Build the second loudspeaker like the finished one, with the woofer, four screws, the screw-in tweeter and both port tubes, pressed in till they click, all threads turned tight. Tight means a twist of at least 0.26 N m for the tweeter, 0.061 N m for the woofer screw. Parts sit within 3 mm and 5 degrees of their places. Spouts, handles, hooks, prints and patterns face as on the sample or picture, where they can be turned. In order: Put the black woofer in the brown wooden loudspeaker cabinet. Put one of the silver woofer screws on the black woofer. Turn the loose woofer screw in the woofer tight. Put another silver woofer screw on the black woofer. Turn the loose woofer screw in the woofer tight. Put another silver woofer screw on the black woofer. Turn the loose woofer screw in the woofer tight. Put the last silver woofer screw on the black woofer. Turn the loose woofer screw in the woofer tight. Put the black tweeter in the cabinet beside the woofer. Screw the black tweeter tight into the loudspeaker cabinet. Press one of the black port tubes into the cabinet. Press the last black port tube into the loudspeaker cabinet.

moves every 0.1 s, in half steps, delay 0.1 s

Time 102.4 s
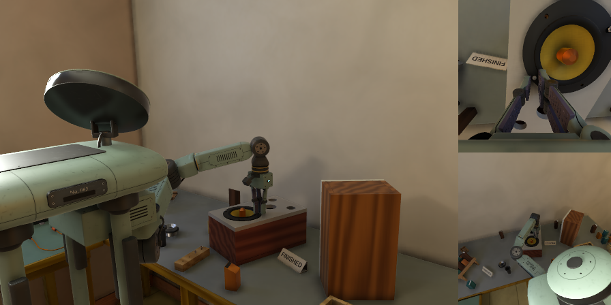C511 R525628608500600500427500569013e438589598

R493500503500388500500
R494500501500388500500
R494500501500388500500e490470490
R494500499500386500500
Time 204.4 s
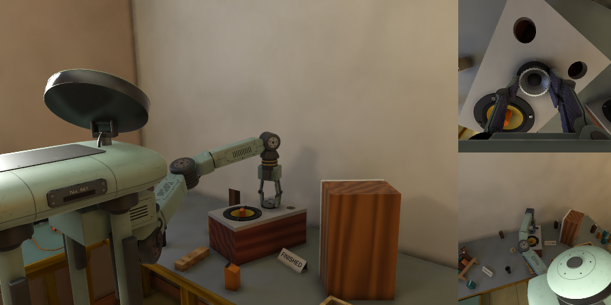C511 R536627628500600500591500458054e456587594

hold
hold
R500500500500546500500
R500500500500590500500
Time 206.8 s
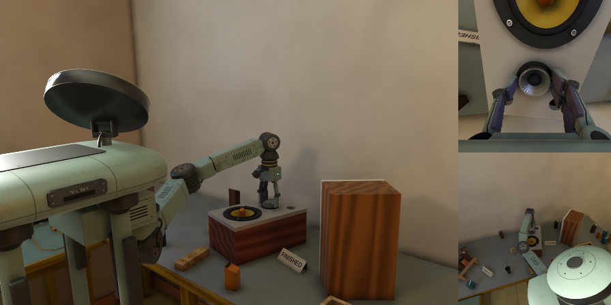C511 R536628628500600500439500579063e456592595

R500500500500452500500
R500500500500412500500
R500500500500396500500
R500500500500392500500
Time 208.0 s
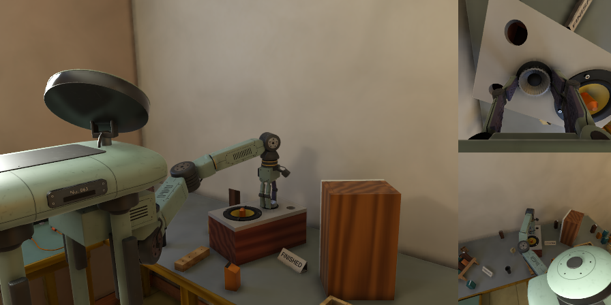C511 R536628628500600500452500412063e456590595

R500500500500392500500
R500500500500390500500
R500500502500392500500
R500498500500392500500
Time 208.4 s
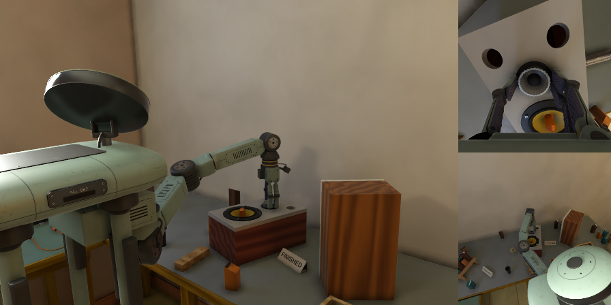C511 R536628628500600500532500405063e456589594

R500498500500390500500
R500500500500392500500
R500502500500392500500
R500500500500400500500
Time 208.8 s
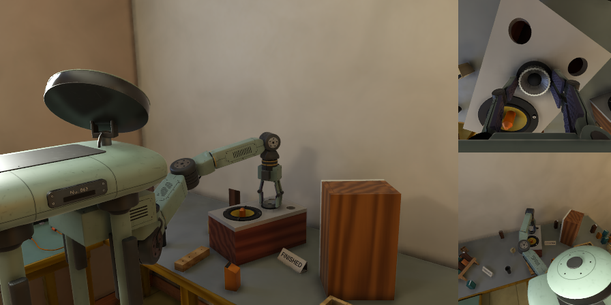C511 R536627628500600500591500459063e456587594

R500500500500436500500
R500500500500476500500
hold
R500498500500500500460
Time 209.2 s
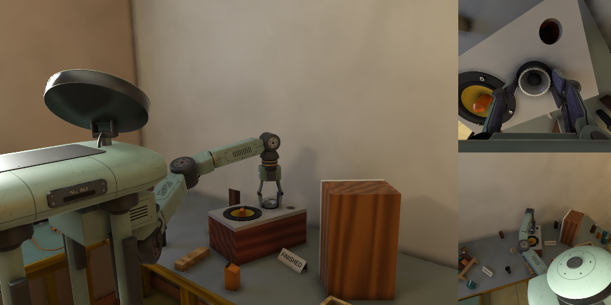C511 R536628628500600500600500507063e455586593

R500498500500502500460
R500500500500502500460
R500500500500500500460
R500502500500500500490
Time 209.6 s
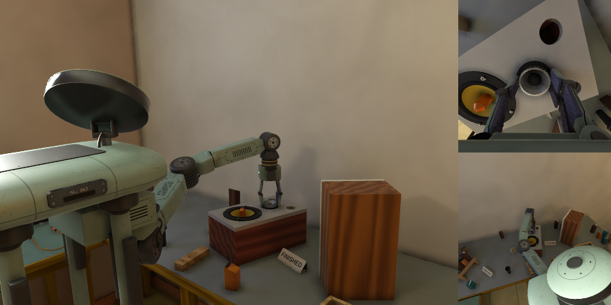C511 R536627628500600500600500506055e455586593

R500502500500500500490
R502502500500500500490
hold
hold
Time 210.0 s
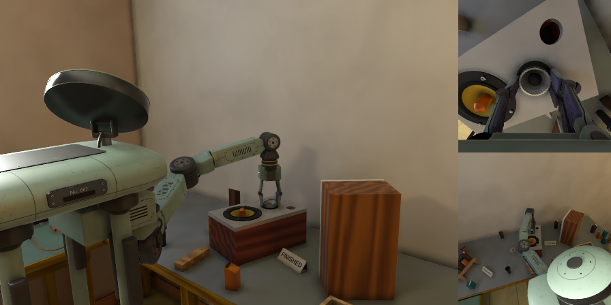C511 R536627628500600500600500507054e456586593

hold
R500502500500546500500
R500502500500592500500
R500502500500610500500
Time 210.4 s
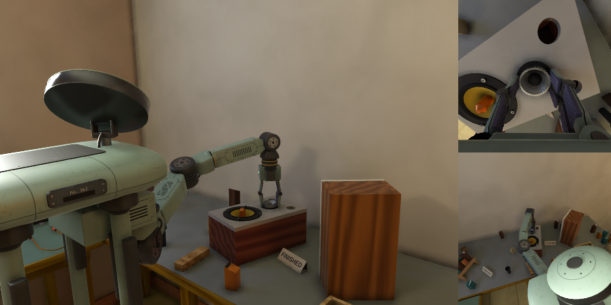C511 R536627628500600500600500494054e456586594

R502502500500608500500
R502502500500610500500
R500502500500610500500
R500502500500612500500
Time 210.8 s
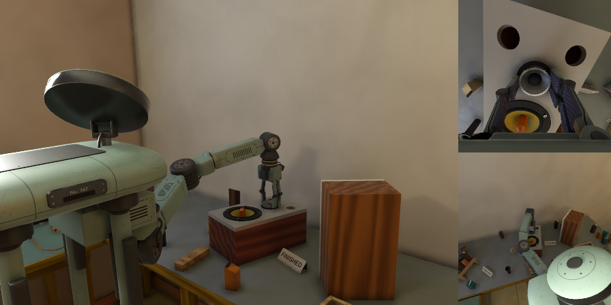C511 R536628628500600500563500423054e456588594

R500504500500608500500
R500504500500608500500
R500504500500608500500
R500504500500608500500
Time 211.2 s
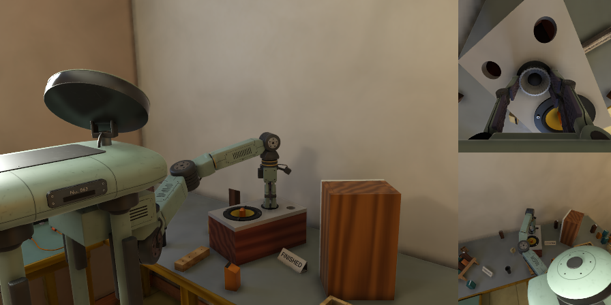C511 R536628628500600500484500401054e456589595

R500506500500610500500
R500506500500612500500
R500506500500608500500
R500506500500608500500
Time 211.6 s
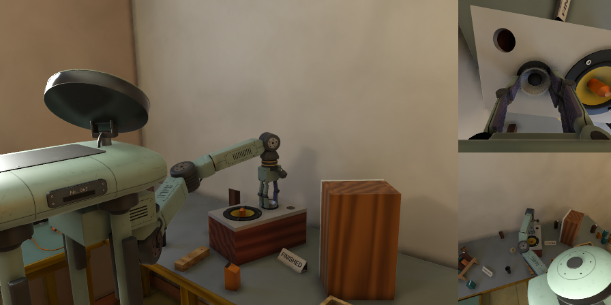C511 R536628628500600500417500445054e456591595

R500508500500612500500
R500508500500610500500
R500508500500602500500
R500508500500578502500
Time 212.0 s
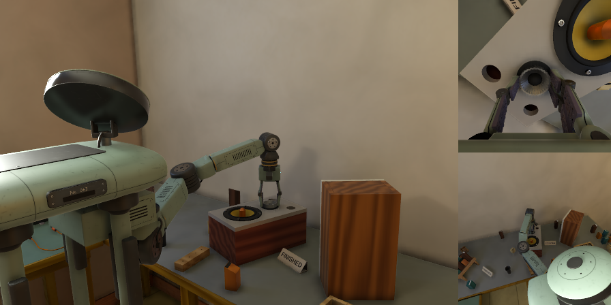C511 R536628628500600500403500523054e456592595

R500508500500550502500
R500508500500524502500
hold
R498508500500506500500
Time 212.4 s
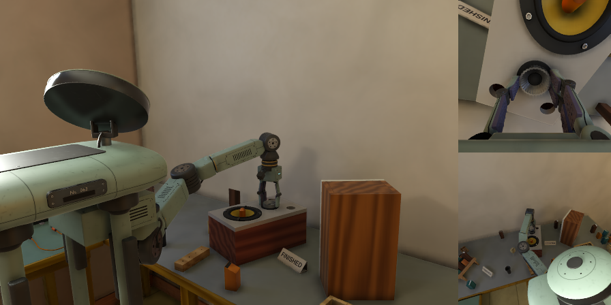C511 R536628628500600500418500558054e456592595

hold
hold
R500504500500500502500
R500500500500498502512
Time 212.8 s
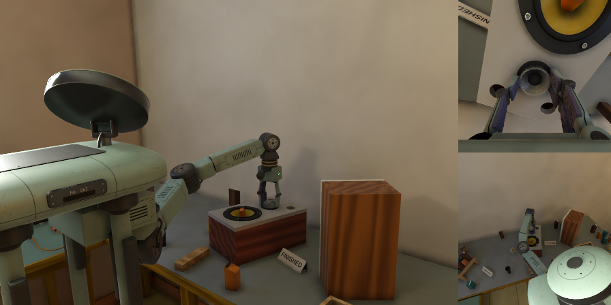C511 R536628628500600500419500559054e456592595

hold
hold
hold
hold
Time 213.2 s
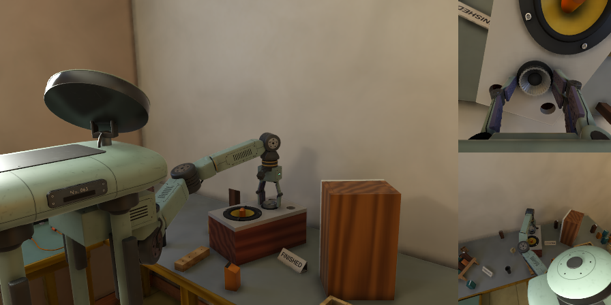C511 R536628628500600500419500558066e456592595

hold
R500486500
R496470499500498498504
R482458499503494496500
R462458500507490493500
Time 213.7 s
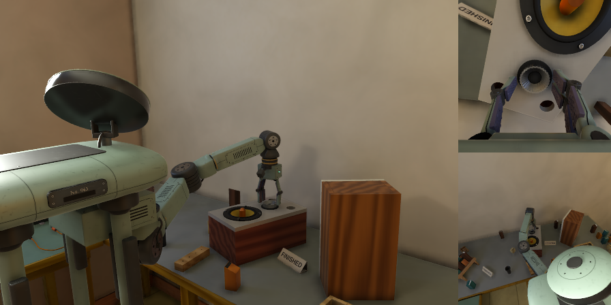C511 R536625628500600500418500558067e457591595

R431472500515482486500e395496523
R407492500521474481500
R392500500524470478500
R391500498524468478500
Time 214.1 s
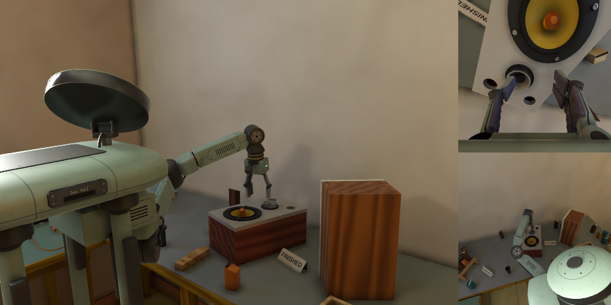C511 R522619628509599512411502546070e435589598

R393498498522466477500
R394500500520464479500
R391502500517460481500
R391500498513460484500e393520460
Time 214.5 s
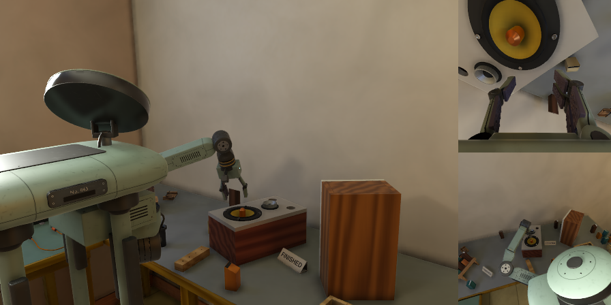C511 R499619628519592533404512523070e402592595

R393500498504460487500e410520458
R391500500498460489500e420516456
R391500498491460494500
R391502496486458498500
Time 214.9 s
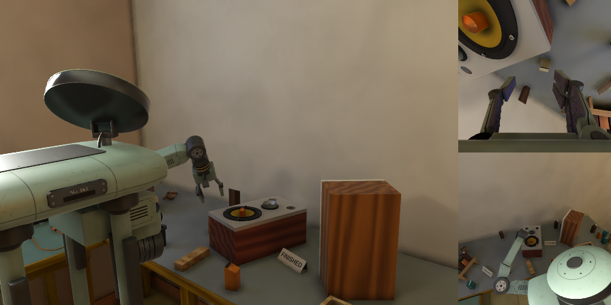C511 R475618627518588545403522494070e380596585

R391502496480458501500e445470444
R389502497471460501500e451464443
R391504496467462501500e460466447
R393514496465464502500e466470450
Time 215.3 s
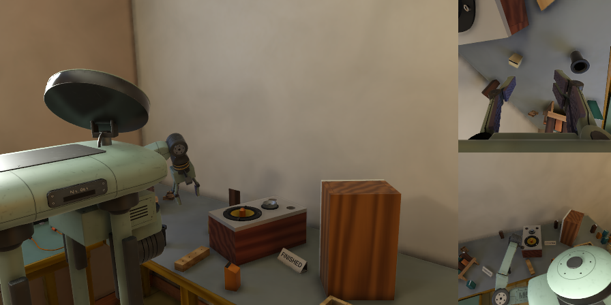C511 R450619626506593535410520462070e368592573

R401532495467468503500e473492465
R414554493467470501500e477500470
R442572496472474499500e485498479
R466580498478478500500e491508492
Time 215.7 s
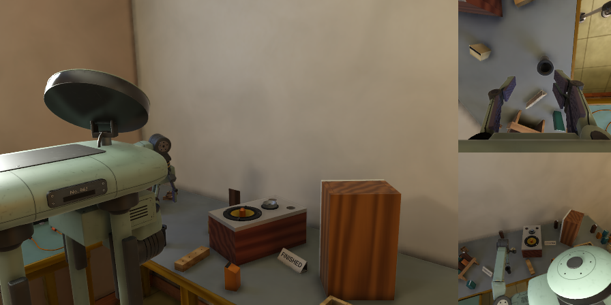C511 R429626625500599511423508437070e361590564

R486564500488486500500e495520503
R496544499494494501500
R500520498
R502506500500500500500
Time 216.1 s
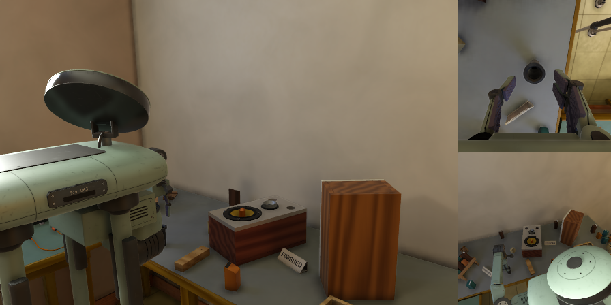C511 R424640625500600500431500428070e360593564

hold
hold
R500510500500500500492
R500520500
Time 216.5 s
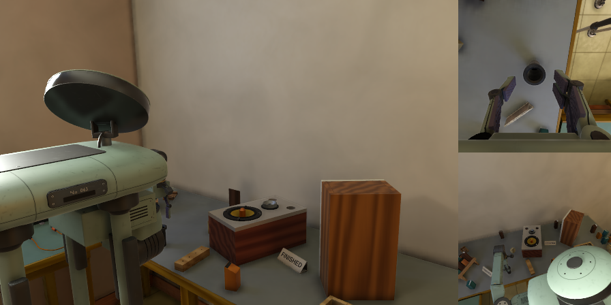C511 R424641625500600500431500428070e360593564

R500524500
R500526500
R500522500
R500518500
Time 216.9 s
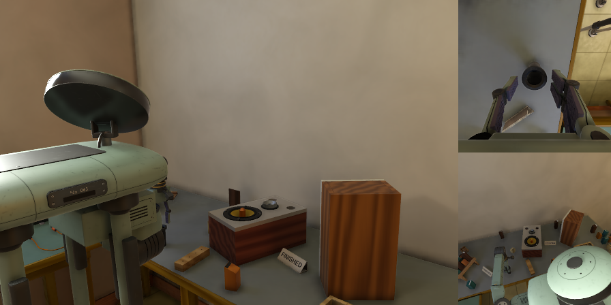C511 R424646625500600500431500428062e359595564

R500510500
hold
hold
R500500500500500500460
R500500500500500500460
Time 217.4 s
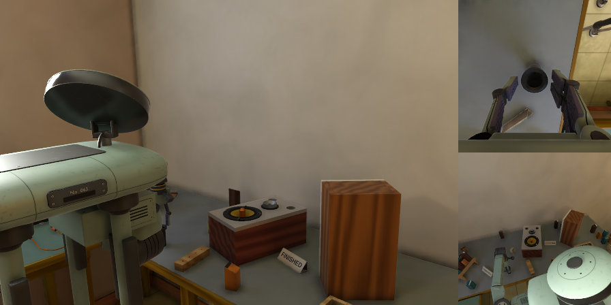C511 R424648625500600500431500428062e359597564

R500500500500500500460
R500500500500500500460
R500500500500500500460
R500500500500500500490
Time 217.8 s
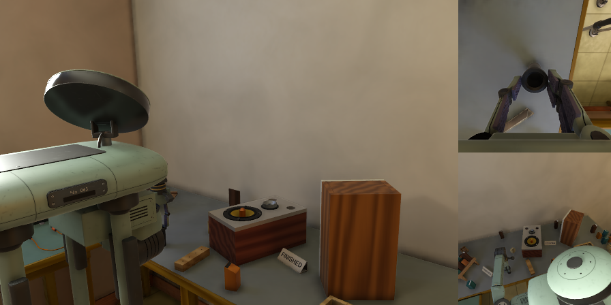C511 R424648625500600500431500428048e359597564

R500500500500500500490
R500500500500500500490
hold
hold
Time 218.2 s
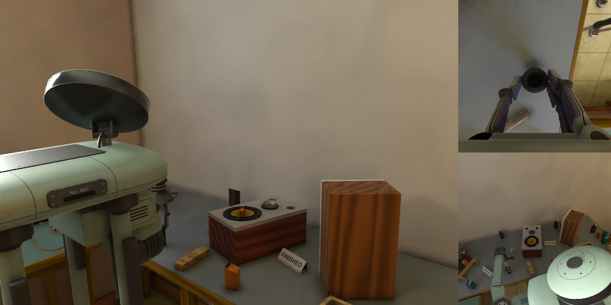C511 R424648625500600500431500428048e359597564

hold
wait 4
R500486500
R500470500502500500500
R500448500
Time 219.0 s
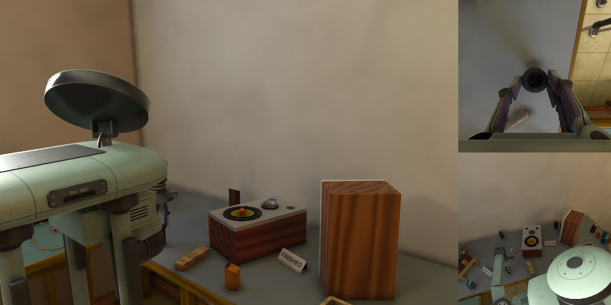C511 R424646625500600500431500428048e359596564

R500428500504500501500
R500412500506500501500
R502402500506500499500
R500398500506500499500
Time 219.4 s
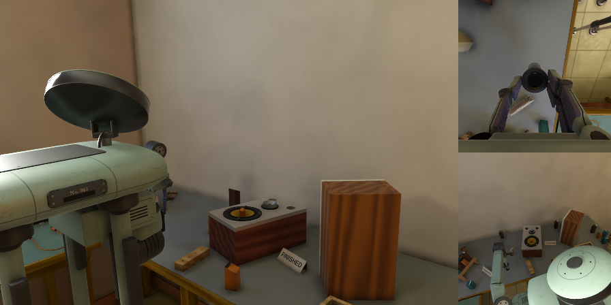C511 R424629625499600504431502428048e360589563

R500396502506500501500
R500402500506500501500e520462501
R502416500506500501500e516482511
R500438502e514494515
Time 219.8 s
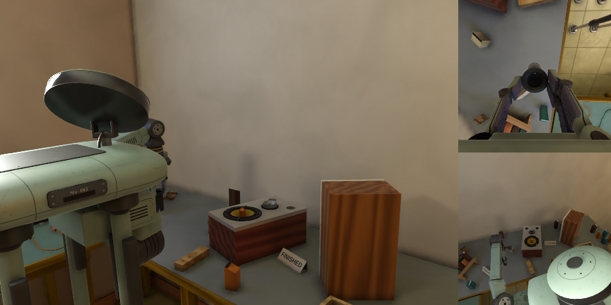C511 R425607625500600508431506428048e364580562

R500462502502500500500e510504514
R500484500e505506509
R500496500
hold
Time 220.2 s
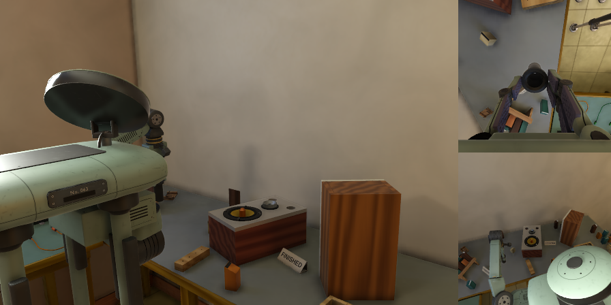C511 R425600625500599510431507428048e366580564

hold
hold
hold
R500502500
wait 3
Re501508506
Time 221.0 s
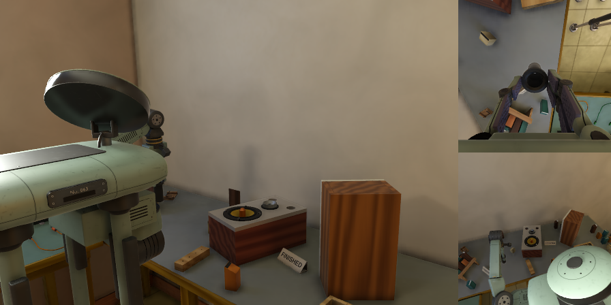C511 R425600625499600510431507428048e366580564

Re501522516
hold
hold
hold
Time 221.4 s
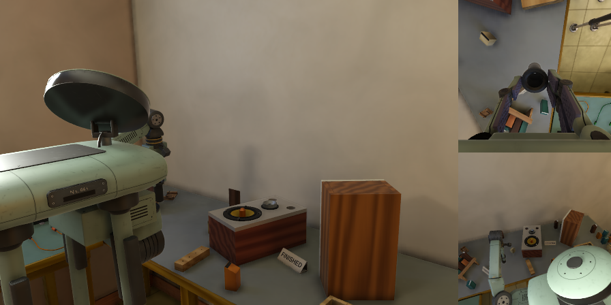C511 R425600625500600510431507428048e366583567

B501498500
B508493500
B518485500
B529477500
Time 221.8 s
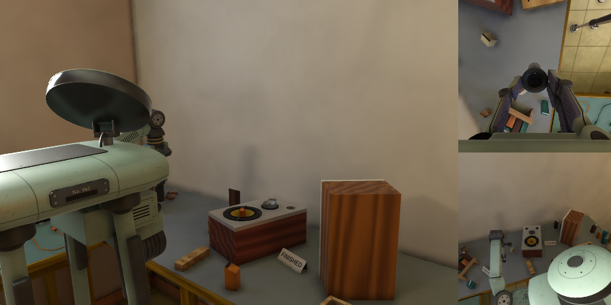C511 R427600625500599510431507428048e368582567

B538470500
B543466500
B544464500
B544464500
